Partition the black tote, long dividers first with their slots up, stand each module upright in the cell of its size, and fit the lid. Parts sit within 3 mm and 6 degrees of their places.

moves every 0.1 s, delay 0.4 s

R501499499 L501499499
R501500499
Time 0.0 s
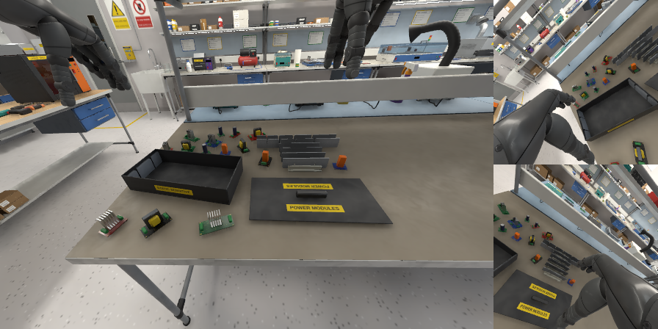C536 R541505331500600500516500599096t515488623i521606624m504606625r487607622l472604602e588496260 L434511335500600500484500401096t515512623i521394624m504394625r487393622l472396602e388514270 E510521

hold
Re502497500 L501499499e498497499
Le497495497
R501499498e503493498 L501499498e496493495
Re503494499 Le496494496
Re504491498 Le496492495
R501500500e504489497 Le495490494
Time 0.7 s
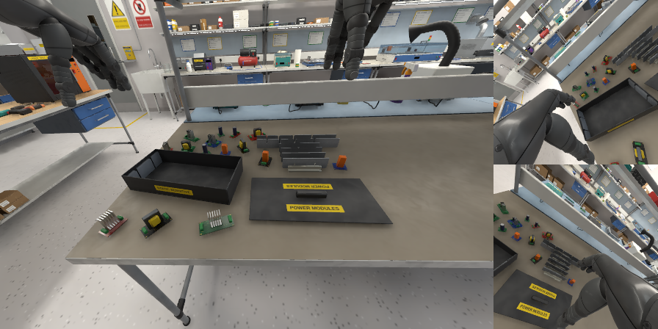C536 R541506331500600499516501599096t515488623i521606624m504606625r487607622l472604602e588496260 L434512336500600500484500401096t515512623i521394624m504394625r487393622l472396602e388515270 E510521

Re505488497 L501500499e495488493
Re505488497 Le494488493
Re504486496 Le494486492
Re504486496 Le494485492
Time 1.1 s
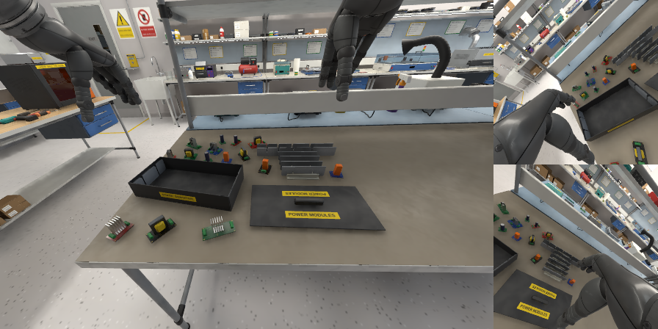C534 R542512335500600500516500599096t515488623i521606624m504606625r487607622l472604602e591499263 L434518339500600500484500401096t515512623i521394624m504394625r487393622l472396602e387518272 E510521

Re504485496 Le494484492
Re504484496 Le494483491
Re504485496 Le495484492
Re503486497 Le495485493
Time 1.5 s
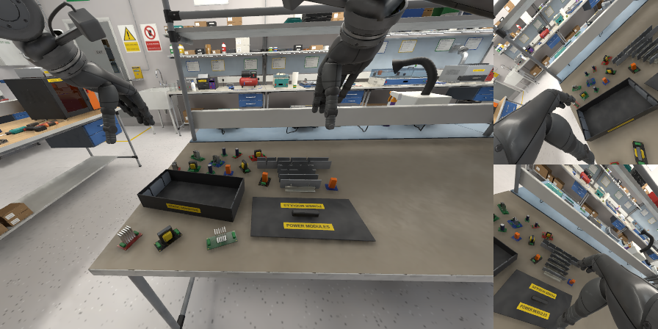C532 R543522341500600500516500599096t515488623i521606624m504606625r487607622l472604602e594504267 L436528346500600500484500401096t515512623i521394624m504394625r487393622l472396602e386523275 E510521

Re503486497 Le496485493
Re503486497 Le496485493
Re503486497 Le496485494
R501499498e503486498 L501498498e496484494
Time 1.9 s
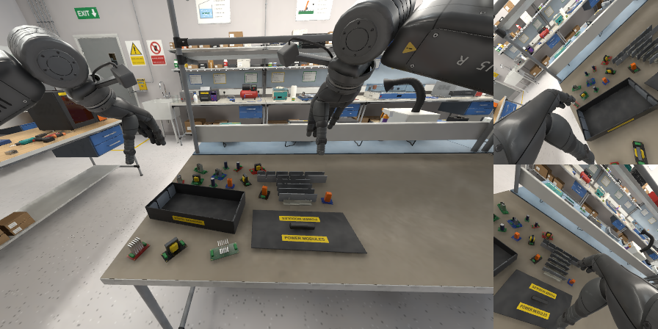C529 R544533347500600500517500599096t515488623i521606624m504606625r487607622l472604602e596509272 L437539352500600500483500401096t515512623i521394624m504394625r487393622l472396602e384528278 E510521

Re503485498 Le496483494
Re502484498 Le496483494
R501499499e502484498 Le497483494
Re502485499 Le497483495
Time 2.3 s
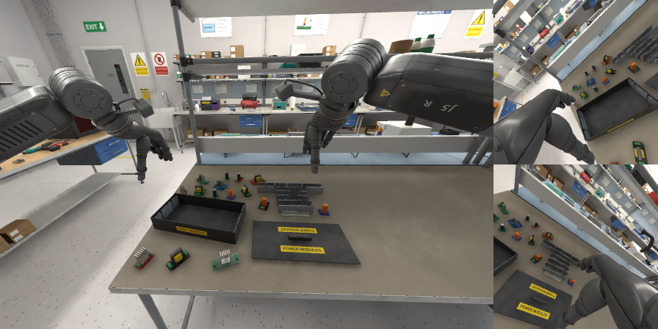C527 R545544352500600500517500599096t515488623i521606624m504606625r487607622l472604602e598513276 L438550357500600500483500401096t515512623i521394624m504394625r487393622l472396602e384531281 E510521

R501498499e502485499 Le497483495
Re502484499 Le497482496
Re502487499 L501498498e498485496
R501499498e501490500 Le498488497
